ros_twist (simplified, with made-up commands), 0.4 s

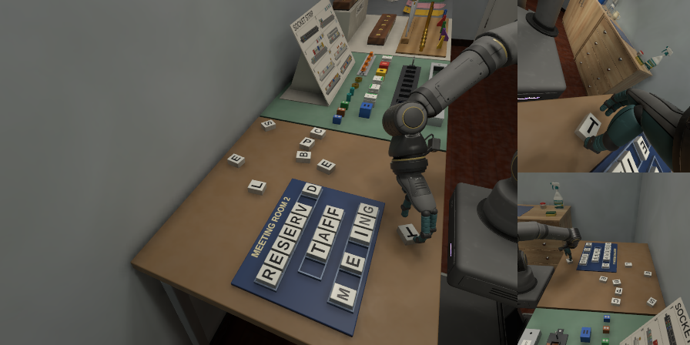R 281 181 43, 0 0 -100, -55 83 0, 51, tips 13 7 104, 18 71 105, 3 71 105. Base. Camera 361 676 556, 36 -67 -65, -90 -43 -6

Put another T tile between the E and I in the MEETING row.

twist: {linear: {x: 0.002, y: -0.001, z: -0.028}, angular: {x: 0.00, y: 0.00, z: 0.00}}
gripper: {position: 0.052}
thumb: {thumb_x: 0.000, thumb_y: 0.000, thumb_z: 0.000}
index: {index_x: 0.000, index_y: 0.000, index_z: 0.000}
middle: {middle_x: 0.000, middle_y: 0.000, middle_z: 0.000}
cmd_vel: {linear: {x: 0.000, y: 0.000}, angular: {z: 0.000}}
